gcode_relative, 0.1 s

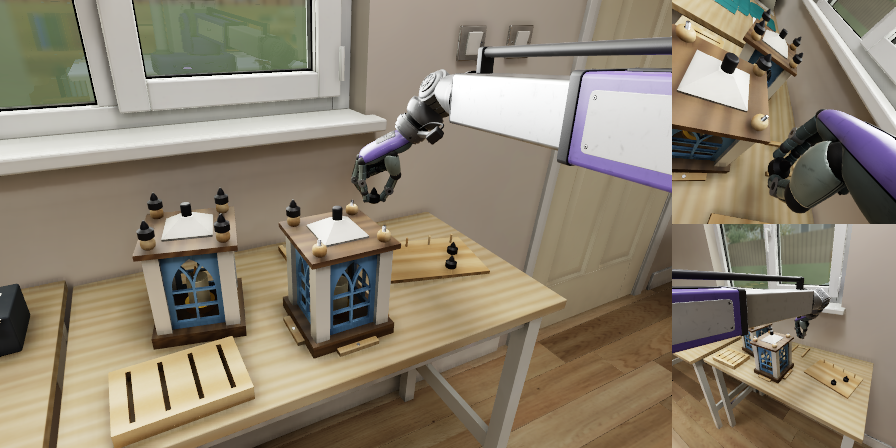R 802 4 214, 3 -1 -100, 47 88 0, 18, tips 15 32 122, 23 64 122, 6 65 123, -8 29 64, -16 31 56. Base. Camera 84 392 550, 82 -35 -44, -39 -92 1

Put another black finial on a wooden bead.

G91 G1 X-6.3 Y14.3 Z12.1 A-0.1 B-0.1 C0.3 S2.6
